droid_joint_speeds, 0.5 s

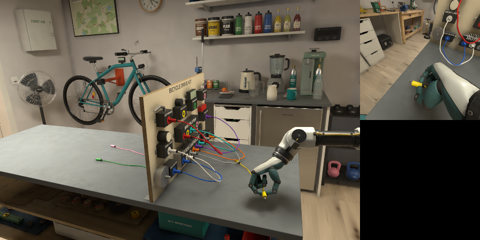R joints 0 56 88 87 -53 -1, 443 -437 50, -1 50 -87, 100 -1 -2, 1, tips 17 34 106, 19 57 108, 7 45 63, -10 43 56, -22 42 51. Torso joints 413. Base. Camera 515 354 560, 24 -93 -29, -97 -24 -5

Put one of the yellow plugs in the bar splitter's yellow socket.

[0.27, 0.38, -0.28, 0.45, -0.33, 0.15, 1.00, 0.000, 0.000, 0.000, 0.000, 0.000, 0.000, 0.000, 0.000, 0.000, 0.000, 0.000, 0.000, 0.000, 0.000, 0.000, 0.000, 0.000, 0.000, 0.000]
